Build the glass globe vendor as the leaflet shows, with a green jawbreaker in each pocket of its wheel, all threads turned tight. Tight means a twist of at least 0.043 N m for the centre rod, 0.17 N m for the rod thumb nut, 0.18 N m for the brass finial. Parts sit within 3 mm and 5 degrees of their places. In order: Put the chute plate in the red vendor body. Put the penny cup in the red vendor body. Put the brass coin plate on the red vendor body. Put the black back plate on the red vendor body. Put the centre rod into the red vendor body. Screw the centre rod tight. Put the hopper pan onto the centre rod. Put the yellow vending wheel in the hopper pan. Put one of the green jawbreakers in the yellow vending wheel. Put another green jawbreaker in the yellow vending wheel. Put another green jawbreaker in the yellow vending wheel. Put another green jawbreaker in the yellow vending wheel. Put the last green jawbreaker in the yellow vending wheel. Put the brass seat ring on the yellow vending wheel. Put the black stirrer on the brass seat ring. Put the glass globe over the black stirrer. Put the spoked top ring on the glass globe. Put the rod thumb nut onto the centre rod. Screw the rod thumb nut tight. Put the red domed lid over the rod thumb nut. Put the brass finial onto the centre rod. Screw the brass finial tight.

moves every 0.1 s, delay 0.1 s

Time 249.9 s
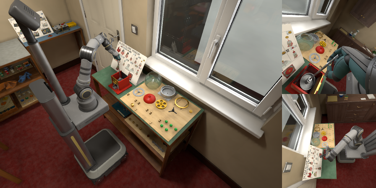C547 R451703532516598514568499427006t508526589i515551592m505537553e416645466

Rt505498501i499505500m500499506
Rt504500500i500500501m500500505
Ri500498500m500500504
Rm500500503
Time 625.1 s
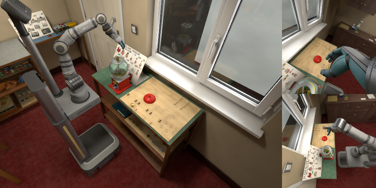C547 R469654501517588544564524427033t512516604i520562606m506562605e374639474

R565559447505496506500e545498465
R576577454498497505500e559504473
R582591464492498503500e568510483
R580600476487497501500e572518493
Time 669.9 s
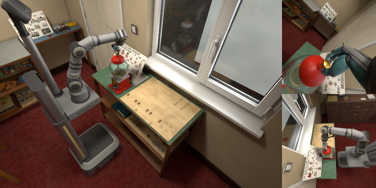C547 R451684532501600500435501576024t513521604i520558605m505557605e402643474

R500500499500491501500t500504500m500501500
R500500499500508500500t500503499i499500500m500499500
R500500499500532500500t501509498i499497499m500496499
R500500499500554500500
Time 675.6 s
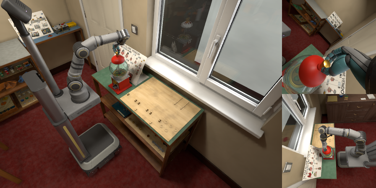C547 R451684532500600500433500574024t513522605i520558605m505558606e404644475

R500500500500527500500t501511497i499495499m500493498
R500500499500550500500t501514496i499493498m500492497
R500500499500566500500
R500500499501574500500t501515496i499493498m500491497
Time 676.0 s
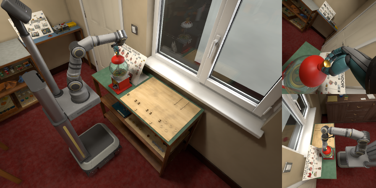C547 R451685532500600499477501597021t512523604i520557605m505556605e394640471

R500499499501577500500
R501499499501577500500
R501499499501576500500e452500490
R501499500501575499500
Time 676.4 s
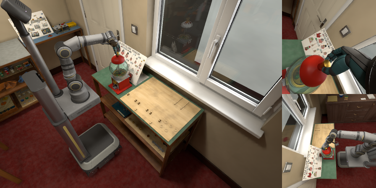C547 R451685532498600498548502587021t512524604i520557605m506557605e376638465

R501500500501574498500
R501500500501574498500
R501500500500575498500
R501500500500577498500
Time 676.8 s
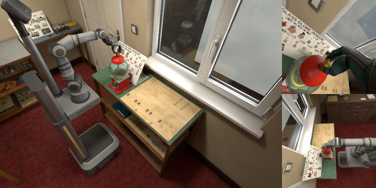C547 R450685532497600499599503516021t512524604i520557605m506557605e371638468

R501500500500578498500
R502499500500579497500t502510497i499494499m500493498
R502499500500579497500t500503499i500498499m500497499
R502500500499576498500t499500500i500501500m500501500
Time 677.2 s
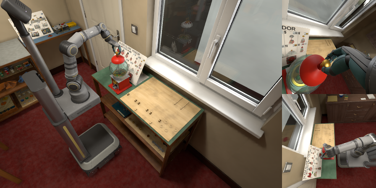C547 R451684532498600502583502445022t513523604i521557605m506557605e393640473

R502500500498556498500t500499500
R501501499t501499500i500503500m500502500
Rt501498500i500503500m500502500
R500500499499501500500t501495500i500505500m500505500
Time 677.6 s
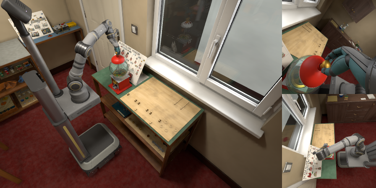C547 R451684532500600501549500413027t512520605i521560605m506559606e405646481

R501500499500478501500t501495500i500503501m500504500e481488488
R501499499500454501500
R500499499500436500500i499500500
R499499498500427500500
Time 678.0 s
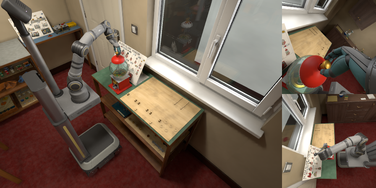C547 R451685532499600501577502436035t513516605i520563606m506563606e396641475

R499500499500424499500m500499500
R500500499500423499500
R502498499501424498500
R504496499502425497500
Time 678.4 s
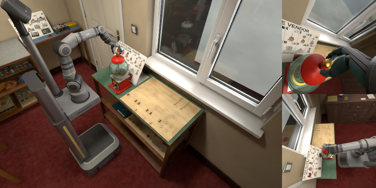C547 R450686532497600498599504515034t513516605i520563605m506562606e373638468

R504496499503426498500
R504496499503427498500
R504498500503426499500
R504498501502424499500
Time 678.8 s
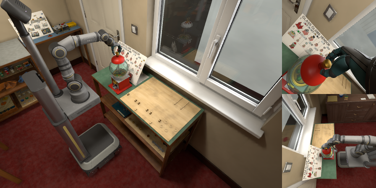C547 R450685531499600498558503581034t513516605i520563605m506562606e374638464

R503499501502422500500
R503499502502421500500t500502500i500499500m500497500
R502499501502421501500t500505500i500496500m500494500
R501500501502423501500t500505500m500494500
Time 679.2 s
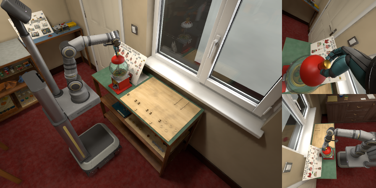C547 R451684531501600498478502598031t513517605i520561605m506560606e391639470

R501500500502441501500t500505500i500496500m500494500
R501501499501464502500t500505500i500496500m500499499
Rt499505500i500496500
R500500499500495501500t499502500i500499500m500497499
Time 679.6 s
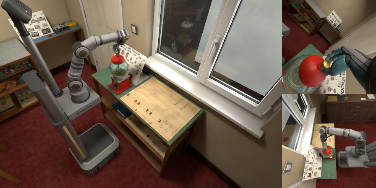C547 R451684532500600500433500574023t513522605i520558606m506558605e404644475

R500500499500517500500t500506498i500497499m500493498
R500500499500541500500t502512496i499494498m499490497
R500499499500562500500t502514495i499493498m499490497
R500499499500572500500t502515496
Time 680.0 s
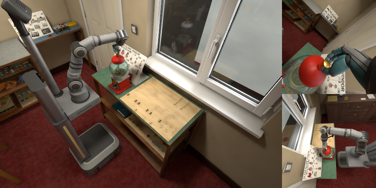C547 R451685532500600499460501592021t513523604i520557605m505556605e396641472

R500499499501577500500
R500499498501578500500
R500499499501577499500
R500499499501576499500
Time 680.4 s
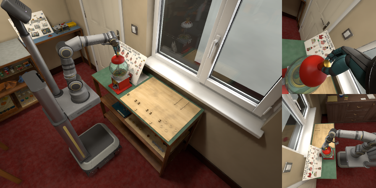C547 R451685532499600498541502591020t513523604i520557605m505556606e378638465

R500499500501574498500e469502503
R500499500501574498500
R500500501501575498500
R501500501500576498500
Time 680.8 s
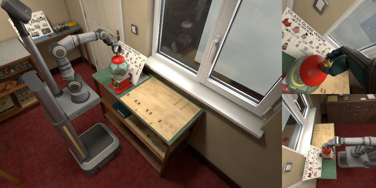C547 R451685532497600499597503523020t513524604i520558605m505556606e371638466

R501500501500578498500
R502499501500579497500
R502499500500579497500
R502499500500579497500
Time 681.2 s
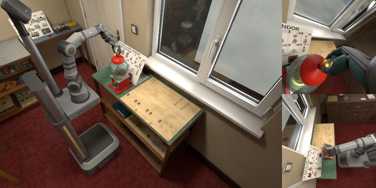C547 R451685532498600501588502452021t513523604i520557605m505556606e390639473

R502500500499564498500
R501500500498541498500
hold
hold
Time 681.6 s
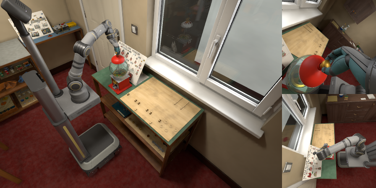C547 R451685532500600501550501413021t512523605i520557605m505555606e404646481

R501500499499503500500
Rt502510497i499496499m500494498
hold
hold
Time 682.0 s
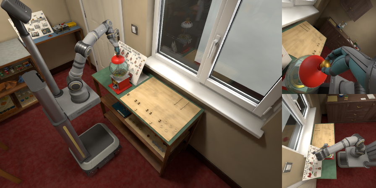C547 R451685532500600500548500412021t513522604i520557605m505555606e405646482

Rt501505499i500498500m500497499
Rt500501500i501500500m500501500
Rt500499500i500501500
Rt500499500i500502500m500502500
Rt500498500i500503500m500502500
Rt500497500i500504500m500504500
Rt500495500i500504500m500505500
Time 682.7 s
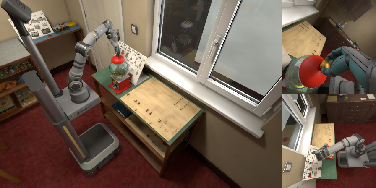C547 R451685532500600500547500412027t512519605i520559605m505558606e405646482

Rt500497500i500502500
hold
hold
R501499500501485500500
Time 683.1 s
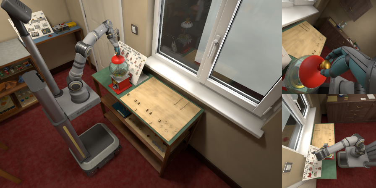C547 R451685532500600500547500412033t512516605i520562605m505562606e405646482

R501499500501463500500
R500499499501442500500
R499499499500430500500
R499500499499425500500
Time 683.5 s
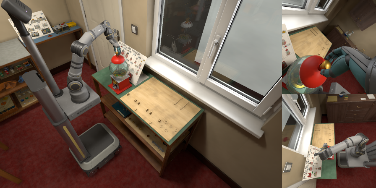C547 R451685532499600501584502446034t512516605i520562605m505562606e392640473

R500500499499423499500
R502499499500423498500
R503497499502424498500
R504495499503426498500
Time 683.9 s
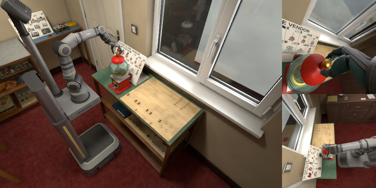C547 R450686532497600498599503517034t512516605i520562605m505562606e372638468

R504496499503427498500
R504497499503426499500
R503498500503425499500
R503498501503423500500
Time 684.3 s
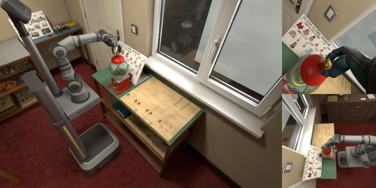C547 R450685531499600498556503582034t512516605i520562605m505562606e376638464

R503498502502422500500
R502499502502421500500t500506500i500495500m501494500
R502500502502421501500
R501500501502432501500t500506500i500495500m500494500
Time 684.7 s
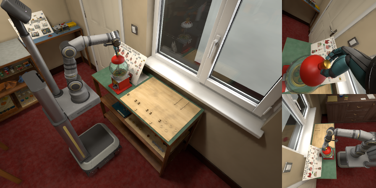C547 R451684532501600498466502594026t512520605i520559605m506559606e394640471

R501501500501454502500t500505500i500495500m500499499
Rt500501500i500499500m500498499
Rt501507498i499497499m500496498
R500500499500508500500t501512496i499494498m500493498
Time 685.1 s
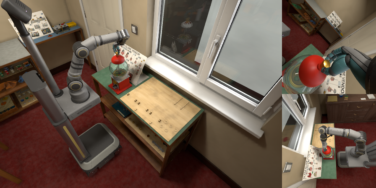C547 R451685532500600500432500574023t513522605i520558605m505557605e404644476

R500500499500532500500t501515496i499493498m500492498
R500499499500554500500t501514496i499493498
R500499499500569500500
R500499499500575500500m499492497
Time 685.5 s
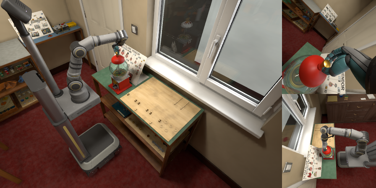C547 R451685532500600499462501593021t512523604i520557605m506556605e393640471

R500500499501577500500
R500499499501577500500
R500499499501576499500e454500490
R500499500501575499500
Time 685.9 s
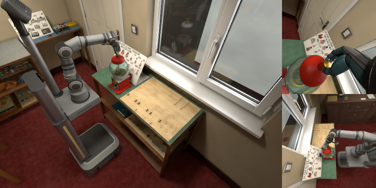C547 R451685532498600498543502590021t512524604i520557605m505557605e376638464

R501499500501574498500
R501500500501574498500
R501500500500575498500
R501500500500577498500
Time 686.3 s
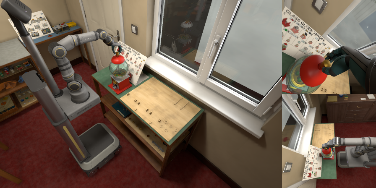C547 R450685532497600499595503531021t512524604i520557605m505557605e372638467

R502499500500578497500
R502498500500579497500t501508498i499495499m500495499
R502499500499579497500t500502500i500499500m500499500
R502499500499572498500t500499500i500501500m500501500
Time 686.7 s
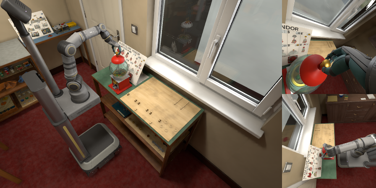C547 R451685532498600502581502441022t512523604i520558605m505557605e394640474

R502500500498551498500t500499500i500502500m500502500
R501501499498529499500t501499500i500503500m500502500
Rt501499500i500503500m500503500
R501500499499497500500t501497500i500503500m500504500
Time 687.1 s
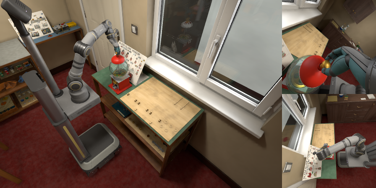C547 R451685532500600501549501413026t511521604i520560605m505559606e405646482

R501499500500473500500i500501500
R501499500500450500500
R500499499500434500500t500498500
R499500498499426500500i500501500
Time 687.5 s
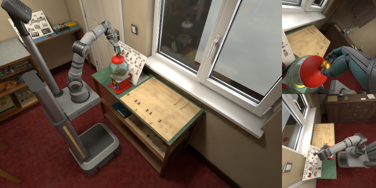C547 R451685532499600501579501439031t512518604i520562605m505563606e395641475

R499501499499423500500t500498500
R500500499500423499500m501500500
R502498499502424498500
R503495499503425498500
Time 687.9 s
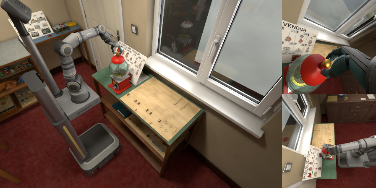C547 R450686532497600498598504519033t512516604i520563605m505563606e372638468

R504495498503426498500
R504496499503427498500t501500500
R504498500503425499500
R504498501502424499500
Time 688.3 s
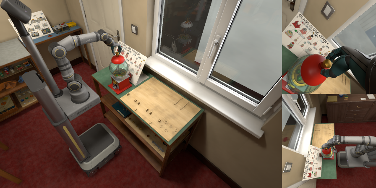C547 R450685531499600498555503584034t513516604i520563605m506563606e375638464

R503499502502422500500
R503499502502422500500t500503500i500498500m500497500
R502499501502421501500t500505500i500496500m500494500
R502500501502425501500i500496500
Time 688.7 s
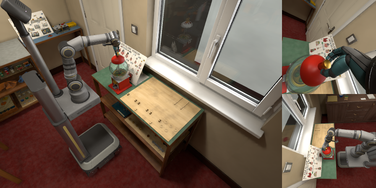C547 R451685531501600498485502599031t513518604i520562605m506561606e392639470

R501500500502445502500t500504500i500496500m500494500
R501501499501468502500t500504500i500496500m500500499
R500500499t500501500i500498500
R500500499500499501500t500504499m500496499
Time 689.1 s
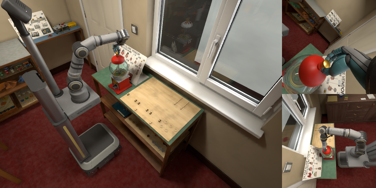C547 R451685532500600500434500575023t513522605i520558605m506558605e404644475

R500500499500522500500t500509498i499496499m500492498
R500500500500546500500
R500499499500564500500t501510498i499495499
R500499499500573500500m499493498
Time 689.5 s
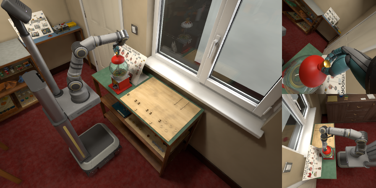C547 R451685532500600499455501589022t512522604i520557605m506556605e395640471

R500500499501576500500t502511497i499495499
R500500499501577500500t502513496m499492497
R501500499501577499500t502514495i499494498m500491497e450499486
R501499499501576499500t502513496i499493498
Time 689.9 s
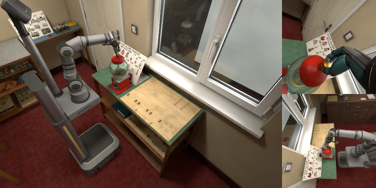C547 R451685532499600498535502594021t513523604i520557605m505557605e377637464

R501499500501575498500
R500499500501574498500
R500500501500574498500
R501500501500576498500
